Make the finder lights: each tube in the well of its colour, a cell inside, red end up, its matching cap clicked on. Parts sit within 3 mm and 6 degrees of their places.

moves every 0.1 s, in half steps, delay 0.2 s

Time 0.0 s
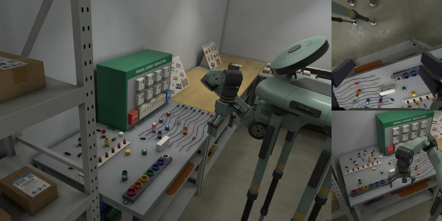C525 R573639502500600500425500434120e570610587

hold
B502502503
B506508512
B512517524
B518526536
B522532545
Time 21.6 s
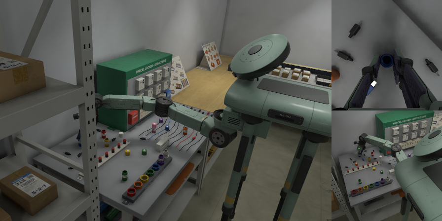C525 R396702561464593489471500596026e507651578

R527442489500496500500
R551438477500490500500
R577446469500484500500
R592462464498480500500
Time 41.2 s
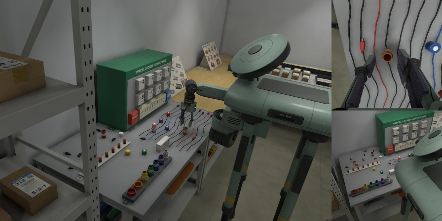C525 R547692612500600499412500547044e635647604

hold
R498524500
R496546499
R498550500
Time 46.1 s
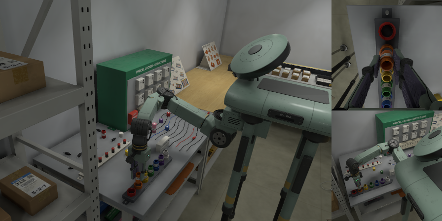C525 R484691480500600500412500547025e506633568

R502510500
R502520502
R500532502
R500536502
R500526500
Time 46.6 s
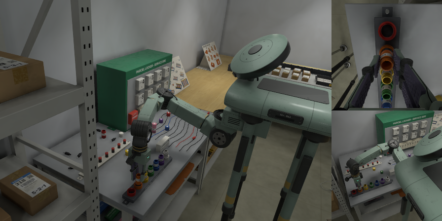C525 R485694480500600500412500547025e505635568

hold
hold
R500500500500500500513
hold
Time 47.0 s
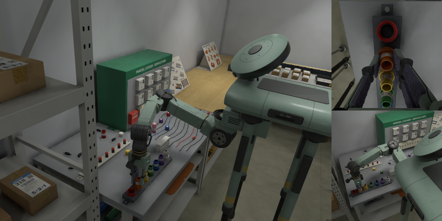C525 R485698480500600500412500547025e505636568

hold
hold
R500494500
R500468500
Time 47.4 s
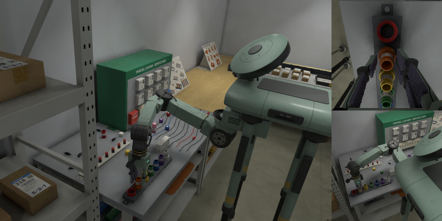C525 R485698480500600500412500547039e505636568

R495442505
R480442531
R464460561500500500506
R450476584
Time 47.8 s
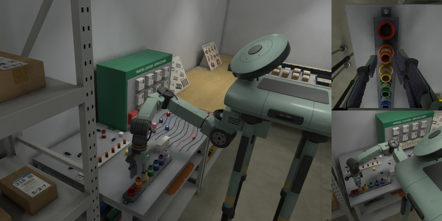C525 R483688482500600500412500547039e507632570

R444486591
R442492593
R442494595
R444498595
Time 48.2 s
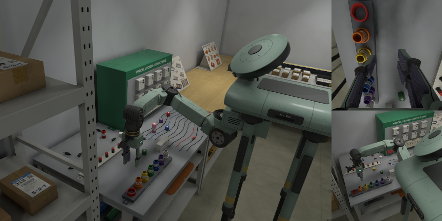C525 R472684502500600499412501547045e514633581

R441498597
R442500595
R442500595
R444502593
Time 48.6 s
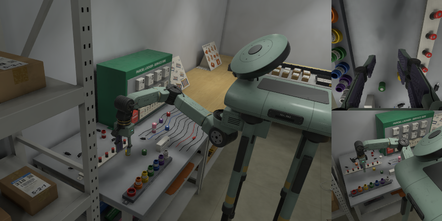C525 R459684522500600499412501547045e519636589

R444502593
R442504595
R442506593
R442506593
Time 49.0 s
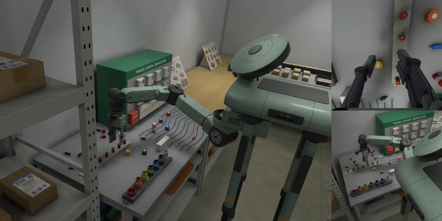C525 R447684543501600499412501547045e521638592

R444506593
R444508593
R442510593
R442514593
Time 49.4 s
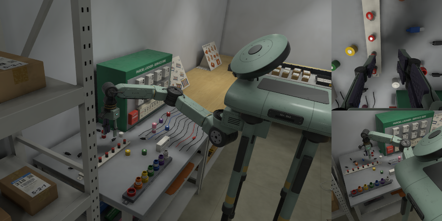C525 R435686563501600499412501547045e519640591

R443518587
R452524574
R464526554
R480518529
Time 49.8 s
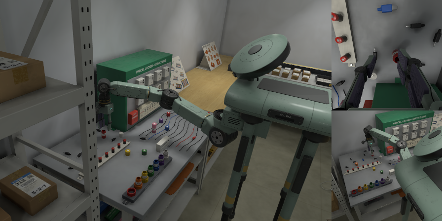C525 R424690582501600499412501547045e513643584

R492506509
hold
hold
R498500498502500500500
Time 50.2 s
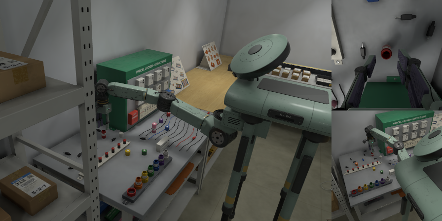C525 R422692586500600499412501547045e511644582

hold
R498512498
R499536496
R501552496
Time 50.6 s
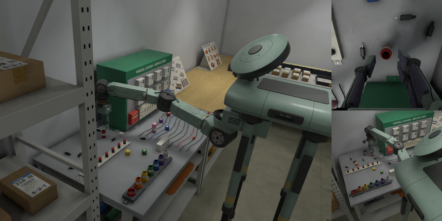C525 R421693586500600500412500547045e511645582

R501548496
R500530500500500500477
R500514500
hold
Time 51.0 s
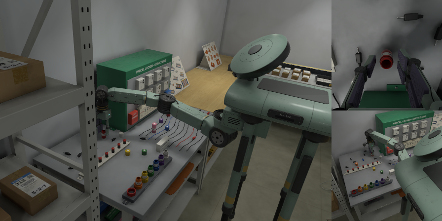C525 R421702585500600500412500547043e511649584

R500502500
hold
hold
hold
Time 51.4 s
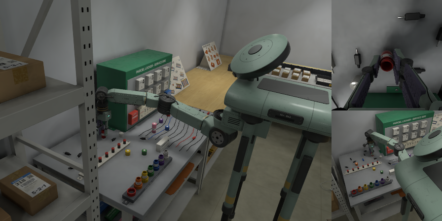C525 R421703585500600500412500547026e511649584

hold
hold
hold
R502502502
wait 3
R500482500
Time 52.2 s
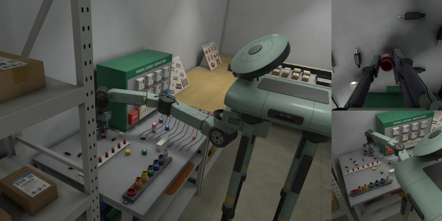C525 R422703585500600500412500547025e512649584

R503462496
R513442474
R524436447
R536444425
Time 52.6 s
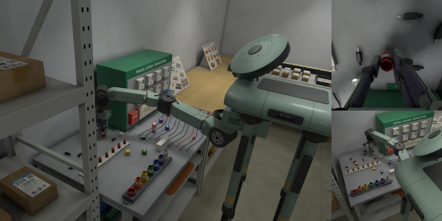C525 R422698585500600500412500547025e512646585

R543460412
R546474403e519492518
R549480401
R549486401
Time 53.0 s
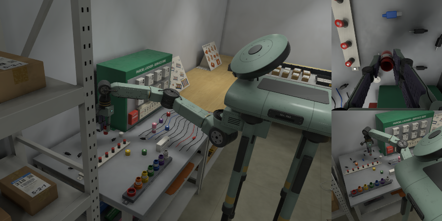C525 R430687568500600501412499547025e517641589

R549488401
R549492399
R547496399
R547496399498500500500
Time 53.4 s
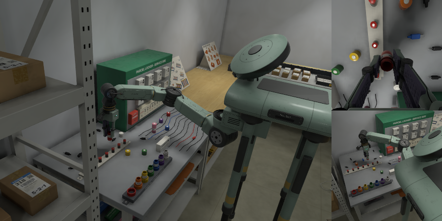C525 R441684545500600501412499547025e518639589

R549496401
R549498401
R547502401
R546504403
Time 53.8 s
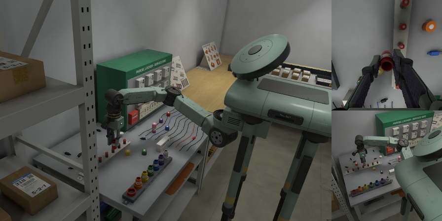C525 R451683526500600501412499547025e516637586

R548504403
R549504401498500500500
R548506403
R549508401
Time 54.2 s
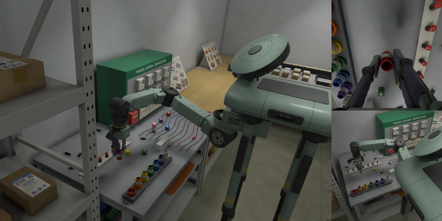C525 R461684505500600501412499547025e511635578

R549510401
R546514405
R546518407
R537522421
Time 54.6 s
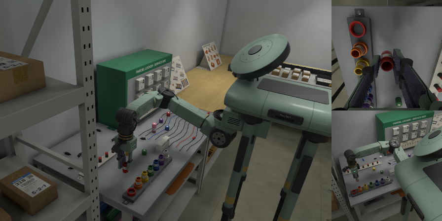C525 R471686484500600500412500547025e505633565

R529526442
R516518468
hold
hold
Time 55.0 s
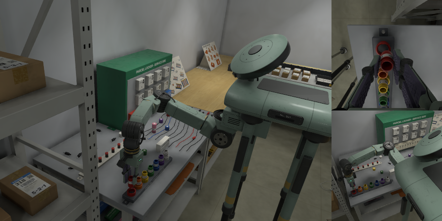C525 R478691469500600500412500547025e501634556

hold
R498510500
R498520500
R500532500
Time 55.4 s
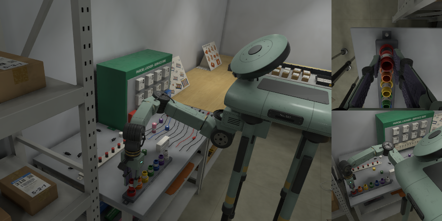C525 R478691469500600500412500547025e501635556

R500536500
R500524500
hold
hold
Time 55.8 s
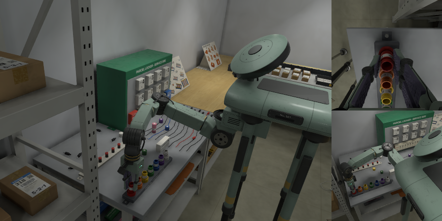C525 R478698468500600500412500547025e500637556

R500502500500500500513
hold
hold
hold
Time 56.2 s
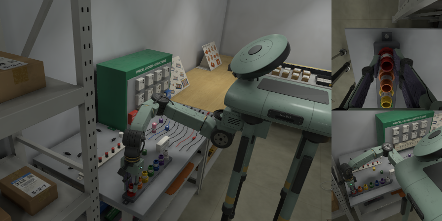C525 R478698468500600500412500547030e500638556

hold
hold
R500482500
R500452500
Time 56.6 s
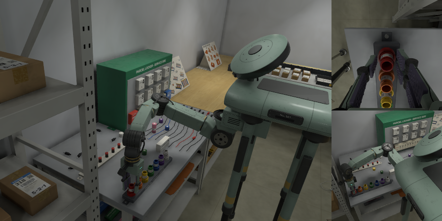C525 R478698468500600500412500547038e500638556

R495440517
R489450549
R482470578500500500493
R479482594e529506575
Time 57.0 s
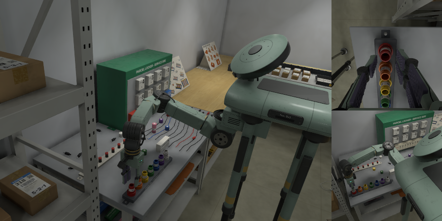C525 R477687475500600500412500547038e503633560

R477490602
R477496602
R475498603
R475500603
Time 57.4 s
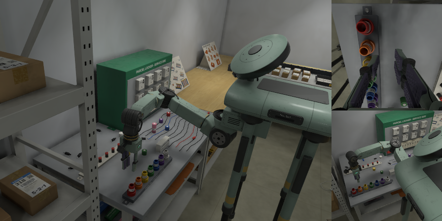C525 R473685494500600499412500547031e510634576

R477502602
R477504602
R475506601
R475506603
